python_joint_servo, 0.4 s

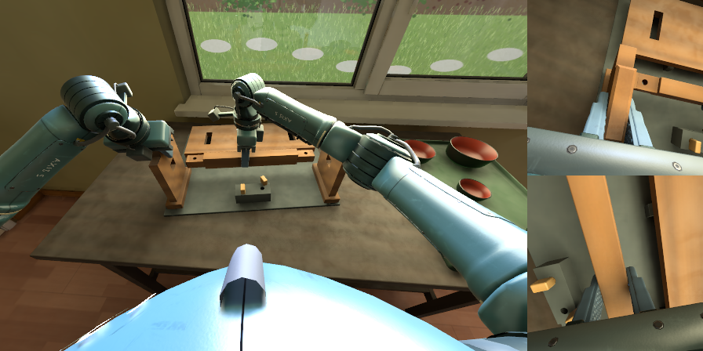R joints 72 2 -65 59 -115 96 -39, 551 19 76, 0 11 -99, 100 0 0, 30. L joints 55 46 -45 119 -130 100 52, 499 218 157, 50 1 -87, 1 -100 0, 20. Torso joints 281. Base. Camera 109 -6 478, 68 -5 -73, -7 -100 0
right.servo_j([1.256, 0.031, -1.128, 1.028, -2.004, 1.671, -0.687])
right.gripper.move(0.030)
left.servo_j([0.955, 0.796, -0.778, 2.074, -2.270, 1.746, 0.908])
left.gripper.move(0.020)
torso.move(0.281)
base.move(0.000, 0.000, 0.000)

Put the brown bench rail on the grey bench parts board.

right.servo_j([1.254, 0.079, -1.076, 1.230, -1.987, 1.790, -0.564])
right.gripper.move(0.000)
left.servo_j([0.986, 0.754, -0.794, 2.015, -2.287, 1.743, 0.891])
left.gripper.move(0.000)
